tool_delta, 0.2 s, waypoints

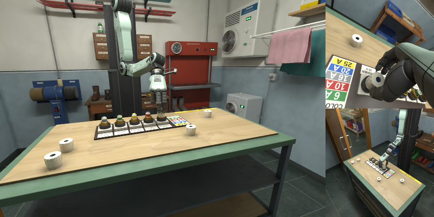R -10 204 737, -1 100 0, 1 0 -100, 47, tips 19 23 149, 31 88 150, 8 89 150, -13 48 79. Base. Camera 300, 0 27 96, 100 2 0

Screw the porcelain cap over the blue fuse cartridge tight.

R500500501500501424501t500499500i500500500m500500500r500500500 B501500500
